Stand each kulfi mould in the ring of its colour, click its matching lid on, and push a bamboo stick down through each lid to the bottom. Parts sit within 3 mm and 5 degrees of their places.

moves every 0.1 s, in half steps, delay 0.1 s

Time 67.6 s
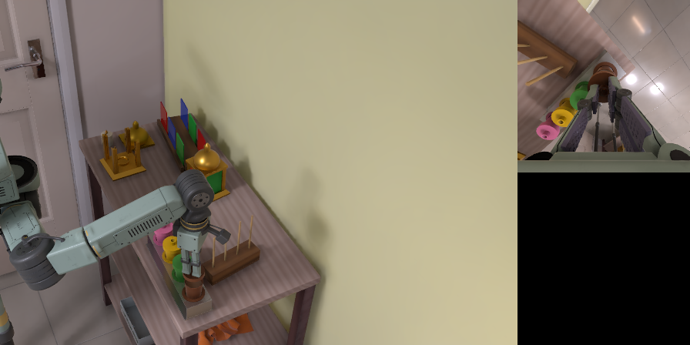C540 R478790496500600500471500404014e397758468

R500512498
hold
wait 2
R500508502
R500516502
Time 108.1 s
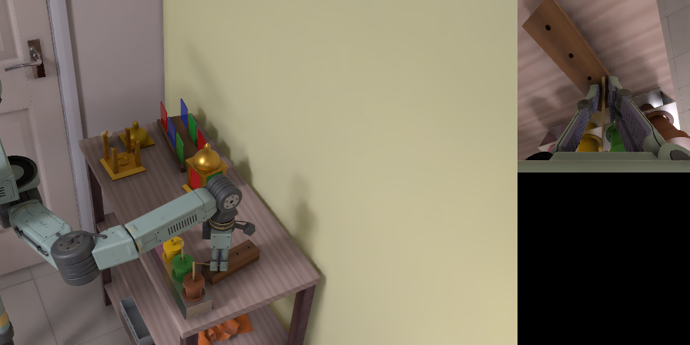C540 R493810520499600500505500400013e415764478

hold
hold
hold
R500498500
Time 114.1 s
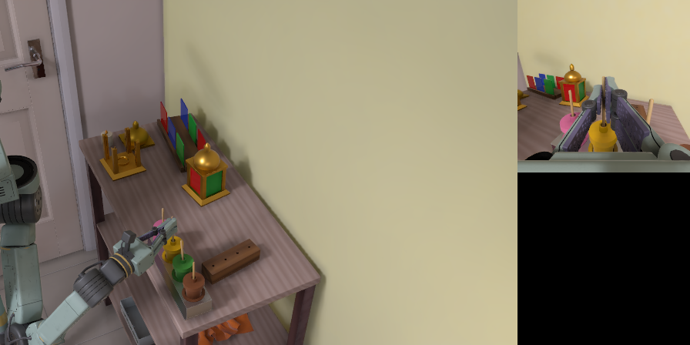C540 R461785523562492578578500438004e370862492

R500538500e494520528
R500528500e493512515
R502518500e496506506
R502510500e498502500
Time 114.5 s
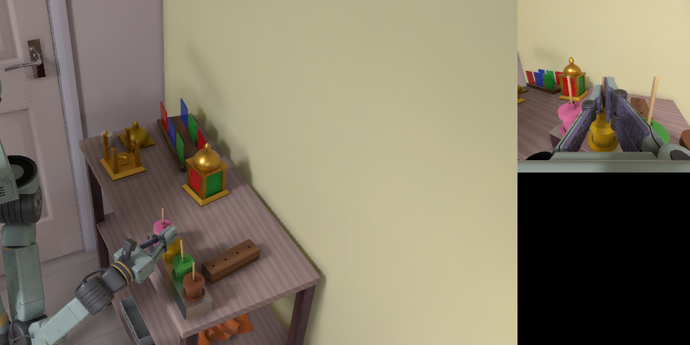C540 R461790524562492578578500438004e369865496

Re498500498
R500504500500500502500
hold
R500504500498500502524
R500502500
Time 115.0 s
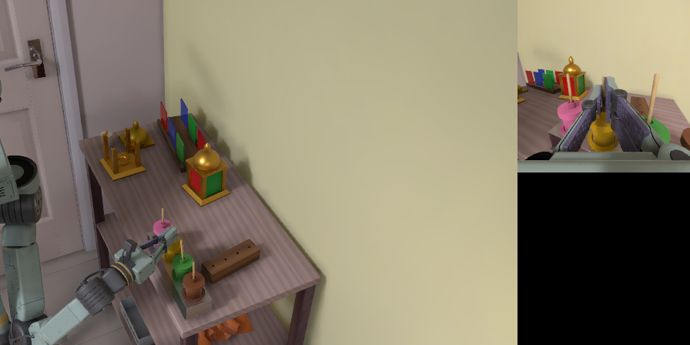C540 R461790524562492578578500438004e369865496

hold
R500498498
R498496496
R493496489
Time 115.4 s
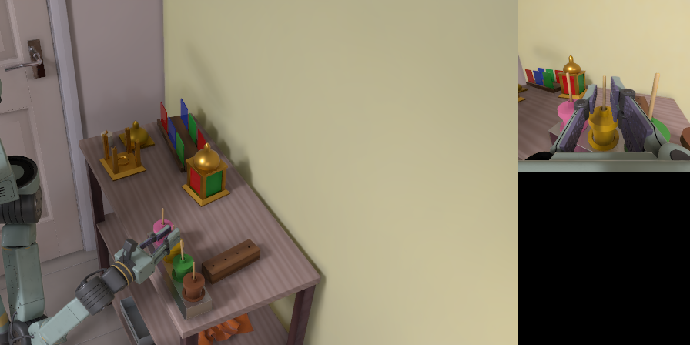C540 R461790523562493578578500438029e369865496

R486490479
R479478464496502504500
R479462454491504507500e508464452
R486444451487506511500e510438425
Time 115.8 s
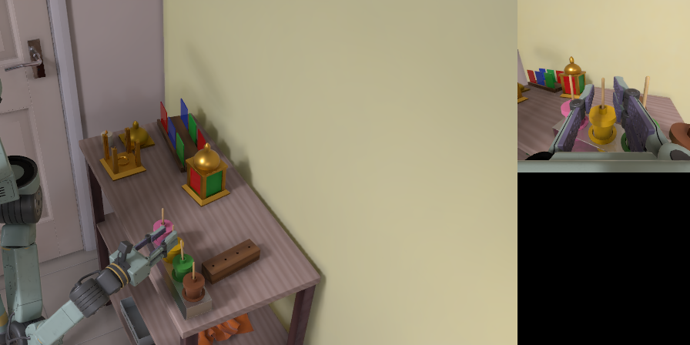C540 R457787517563496577577500437030e369860489

R492434453483506515500e499412404
R497434458483508513500e497406411
R501444466487506509500
R502458478494504506500
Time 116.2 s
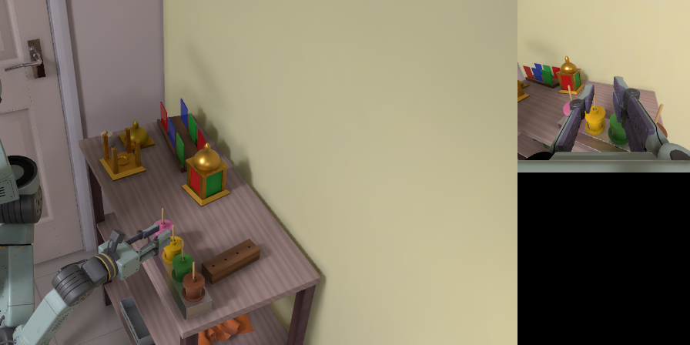C540 R456773508567511574574500433030e369841471

R501472486
hold
R500498498500500500500
hold
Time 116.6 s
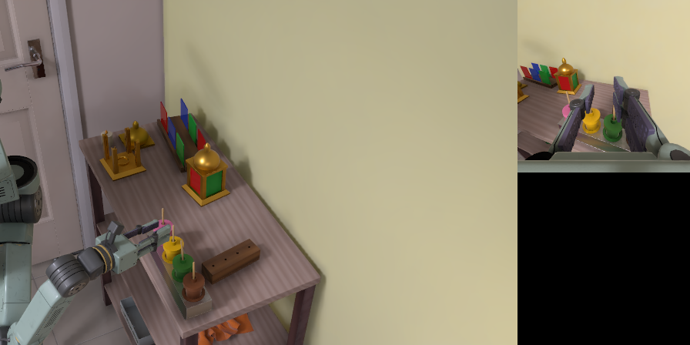C540 R456768505567514573574500432030e370837469

hold
R508516499500502500500
R520534500
R536554507500506500500
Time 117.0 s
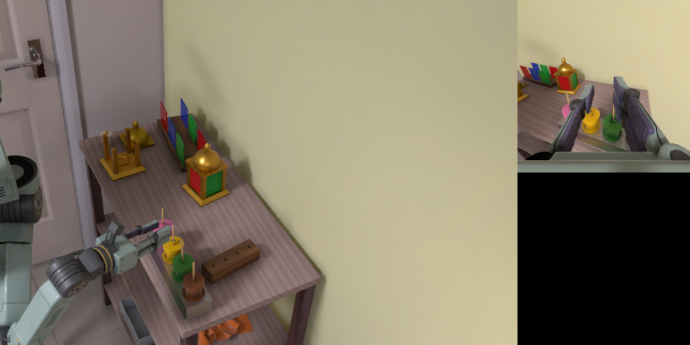C540 R457770505568514572573500432030e370840470

R547568514500510500500
R545564520500510500500
R538550521
R529534520500502500500
